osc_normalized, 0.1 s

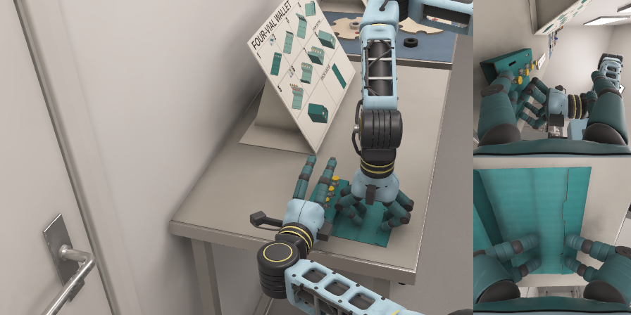R 353 -91 -3, 0 0 -100, -95 30 0, 32, tips 19 -24 109, 19 24 109, -19 25 109, -19 -23 109. L 455 -67 96, -30 -95 -8, -4 -7 100, 112, tips 19 66 131, 19 -66 131, -19 -66 131, -19 66 131. Base. Camera 470 761 765, 13 -81 -57, -99 -10 -8

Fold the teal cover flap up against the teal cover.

[0.000, 0.000, 0.000, -0.004, -0.009, 0.001, 0.44, 0.000, 0.000, 0.000, 0.000, 0.000, 0.000, 0.000, 0.000, 0.000, 0.000, 0.000, 0.000, 0.000, 0.000, 0.000, 0.000, 0.000, 0.000, -1.00, 0.000, 0.000, 0.000, 0.000, 0.000, 0.000, 0.000, 0.000, 0.000, 0.000, 0.000, 0.000, 0.000, 0.000, 0.000]
